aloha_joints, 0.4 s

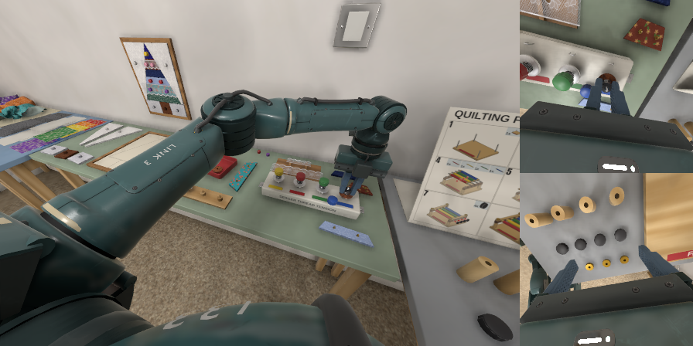R joints 25 114 -22 112 112 -86 11, 314 -475 141, 0 0 -100, 0 -100 0, 110. L joints 98 -6 -97 56 101 -88 62, 514 -78 67, 0 0 -100, 1 -100 0, 16. Torso joints 248. Base. Head 21 40. Camera 109 30 407, 72 27 -64, 35 -94 0
[1.704, -0.109, -1.689, 0.972, 1.758, -1.539, 1.082, 0.15, 0.431, 1.998, -0.382, 1.949, 1.960, -1.505, 0.195, 1.00, 0.248, 0.000, 0.000, 0.000, 0.359, 0.690]

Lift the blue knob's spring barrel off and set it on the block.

[1.739, -0.104, -1.658, 0.944, 1.770, -1.586, 1.055, 0.07, 0.429, 1.997, -0.380, 1.948, 1.960, -1.506, 0.195, 1.00, 0.248, 0.000, 0.000, 0.000, 0.359, 0.689]
